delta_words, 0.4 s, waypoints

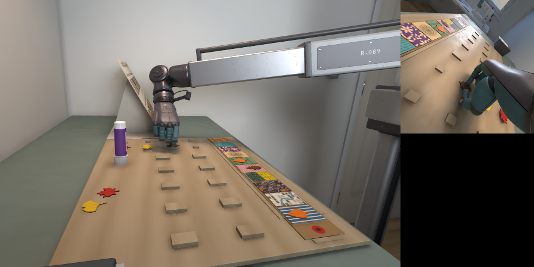R -77 226 672, 1 100 -3, 26 -3 -96, 0, tips 18 32 105, 19 61 104, 7 33 78, -8 29 71, -17 30 61. Base. Camera 1100, 1 26 97, 100 -5 0

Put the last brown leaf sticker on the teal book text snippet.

R up 10 open 1t500503498i501495497m501500496r500500495l500501498 B500500500
